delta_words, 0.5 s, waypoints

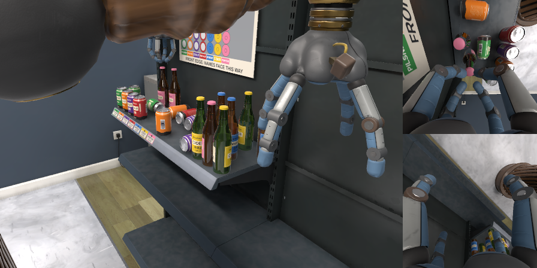R 189 203 468, 0 100 0, -57 0 82, 195, tips 0 -110 179, 109 0 179, 0 109 179, -109 0 179. L -205 235 1600, 0 100 0, -18 0 -98, 30, tips 0 26 177, 23 0 176, 0 -24 176, -24 0 176. Base. Camera 502, 0 38 92, 100 -1 0

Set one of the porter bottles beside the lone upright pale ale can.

R right 1r500500500 L right 1 down 22 tipaway 0 open 9t500504502i506500504m500494504r494500504 B500500500
